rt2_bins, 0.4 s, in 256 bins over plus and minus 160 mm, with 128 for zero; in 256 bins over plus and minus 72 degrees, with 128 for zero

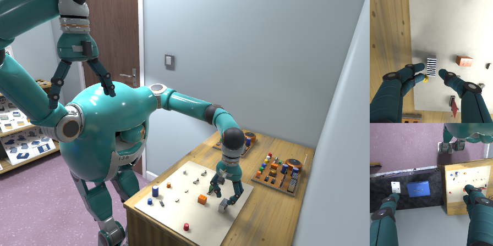R 330 -291 448, 0 0 -100, 0 100 0, 126, tips 0 -75 146, 12 74 147, -12 74 147. L 601 38 67, 1 1 -100, -100 -8 -1, 27, tips 0 23 146, 12 -21 147, -12 -21 147. Base. Camera 850 -575 624, -54 74 -40, 79 61 5

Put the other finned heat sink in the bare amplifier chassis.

0 128 128 128 128 128 128 0 128 128 128 128 128 128 128 128 128 129 128 114 127 129 128 199 128 128 128 128 128 128 128 128 128 128 128 128
